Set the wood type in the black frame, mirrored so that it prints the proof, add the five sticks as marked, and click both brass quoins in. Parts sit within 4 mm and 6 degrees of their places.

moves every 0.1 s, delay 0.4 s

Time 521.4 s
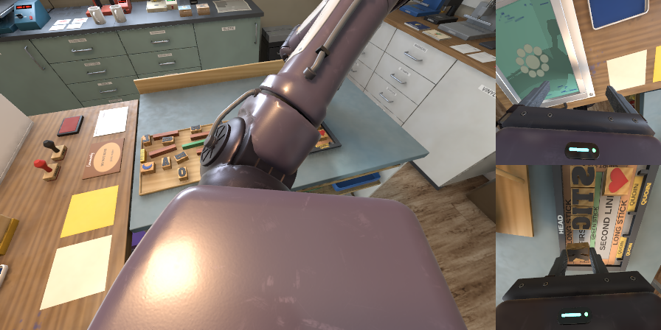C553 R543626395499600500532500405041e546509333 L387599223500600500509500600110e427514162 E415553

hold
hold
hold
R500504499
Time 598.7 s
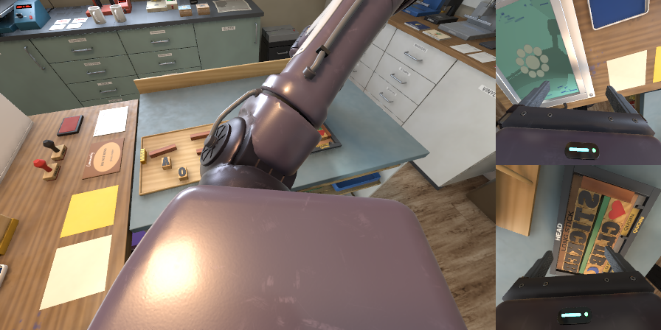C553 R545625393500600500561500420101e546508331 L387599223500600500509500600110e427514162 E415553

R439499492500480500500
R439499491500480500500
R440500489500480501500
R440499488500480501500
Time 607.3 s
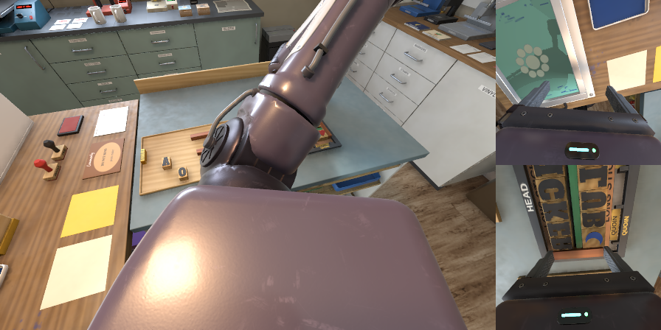C553 R530633383500600500527500404095e544506332 L387599223500600500509500600110e427514162 E415553

hold
R501505499
R501500499
R500493500
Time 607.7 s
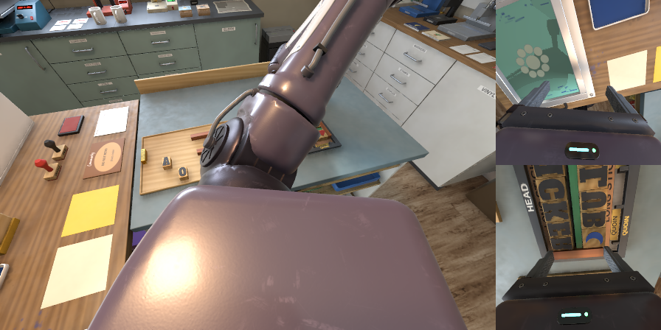C553 R530633383501600500527500404103e544507333 L387599224500600500509500600110e427514163 E415553

R495482509
R487476519500500501460
R474483531500500500460
R462494539500499500460
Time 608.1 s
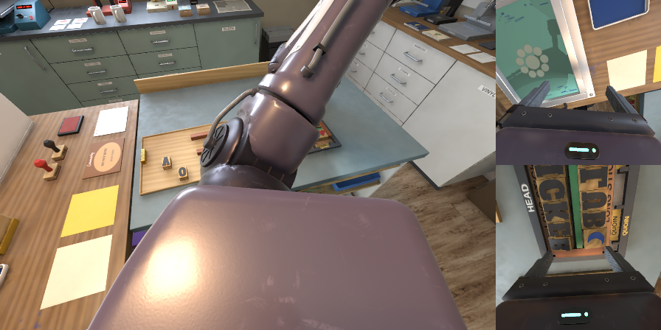C553 R530632383501600500527500404101e544507333 L387599223500600500509500600110e427514162 E415553

R450500533500499500460
R443500519500500500469
R441499500
R442498487501499500500
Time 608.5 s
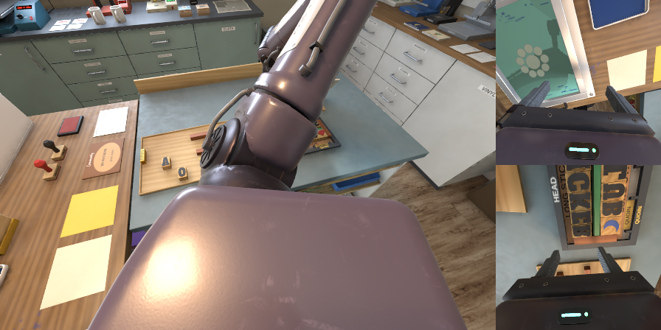C553 R521625394500600500528500404066e540505335 L387598223500600500509500600110e427514162 E415553

R444500483
R450504484
R468509489
R489510496
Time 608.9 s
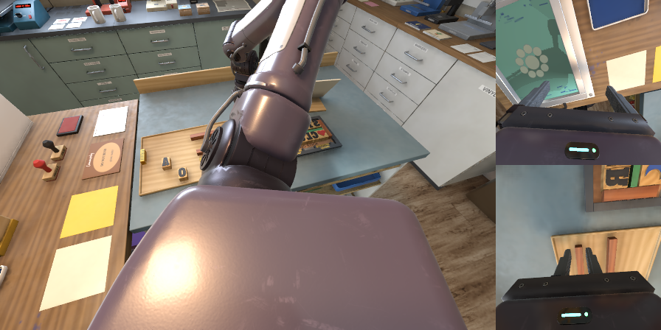C553 R497626399500600499528499404028e530511344 L387599223500600500509500600110e427514161 E415553

R499505499
hold
R501499498
hold
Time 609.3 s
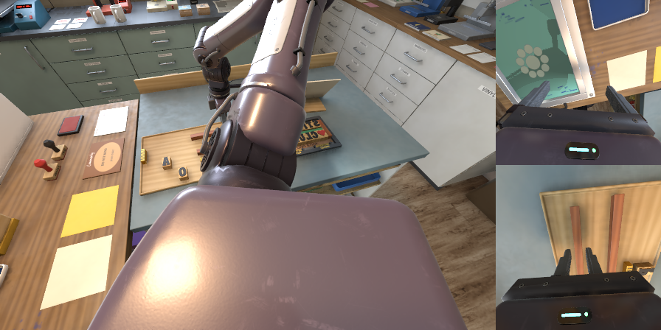C553 R479628394501600500529500404028e525515350 L387599223500600500509500600110e428514162 E415553

hold
hold
R501501499
R501504499
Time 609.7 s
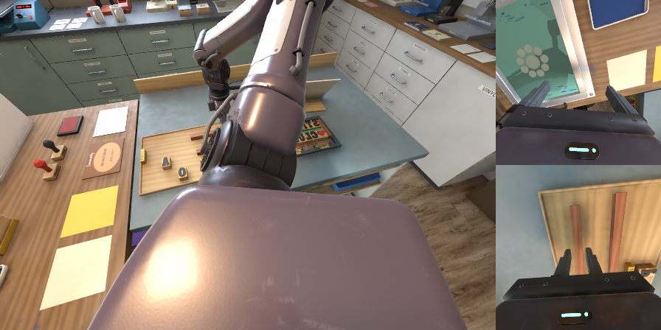C553 R479629394500600500529500404028e524516350 L387598223500600500509500600110e427514162 E415553

R501507499
R501509499
R501509499
R501508499500500501481
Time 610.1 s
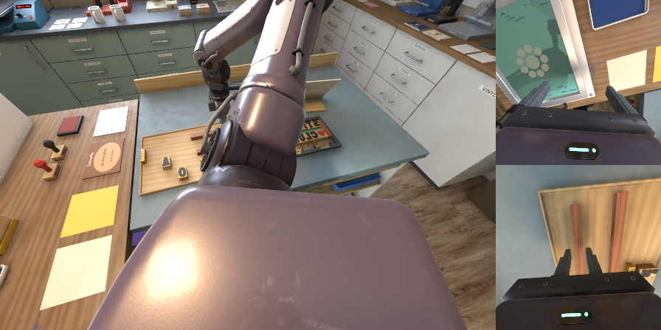C553 R479630394500600500529500404028e524517351 L387599223500600500509500600110e427514162 E415553

hold
hold
hold
R501499499
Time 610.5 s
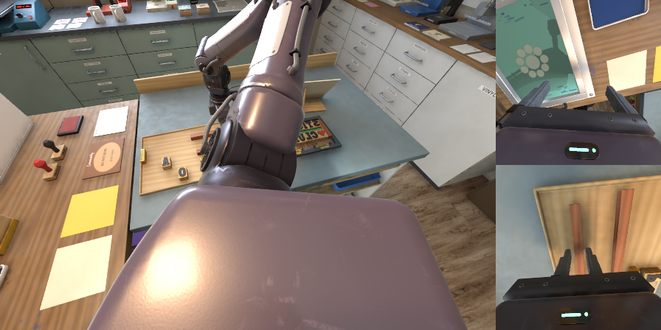C553 R479634394500600500529500404028e523519352 L387599223500600500509500600110e427514162 E415553

hold
R501498499
R501493499
R501486499
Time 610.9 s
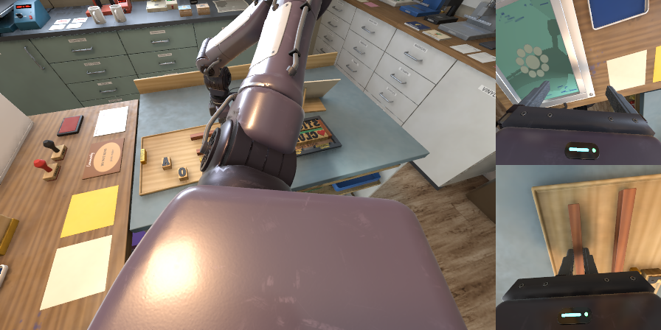C553 R479635394500600500529500404017e523519352 L387599223500600500509500600110e427514162 E415553

R503476499
R509469499
R528476502
R548487506
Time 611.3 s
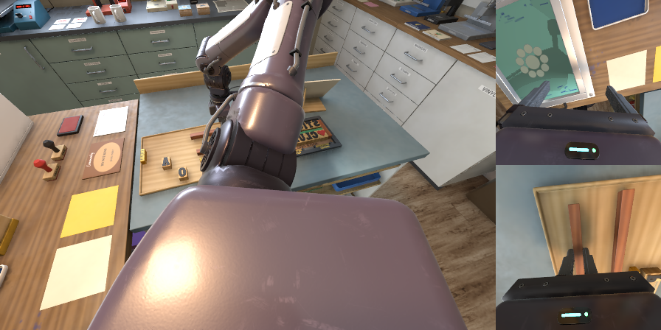C553 R479633394500600500529500404017e523518352 L387599223500600500509500600110e427514161 E415553

R559495509500501500500
R561498509
R561500508
R561499508
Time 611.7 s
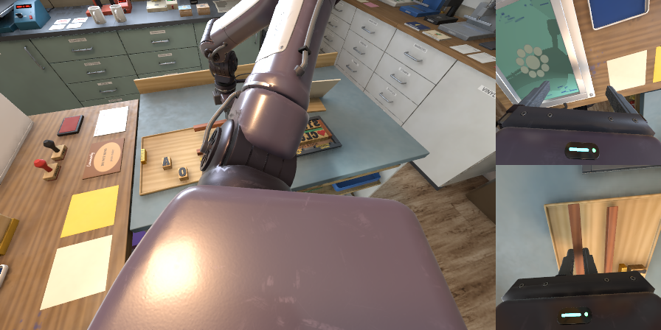C553 R487623396500600500529500404017e528512347 L387599223500600500509500600110e428514162 E415553

R561499508
R561499509
R561499509
R560499508
